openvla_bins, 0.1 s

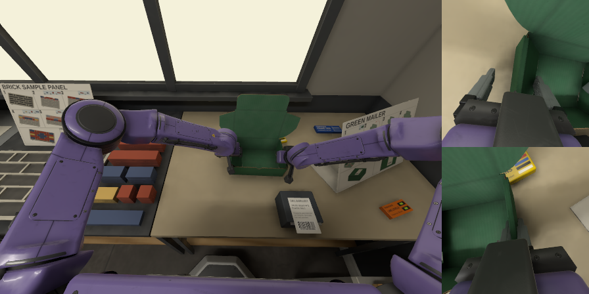R 277 52 732, 3 11 99, 100 3 -3, 13. L 42 34 726, 15 24 96, 99 -3 -15, 85. Base. Head 2 50. Camera 1425, 0 -65 -76

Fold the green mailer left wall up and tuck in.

128 128 128 128 128 128 1 128 130 130 135 121 129 223 128 128 128 128 128
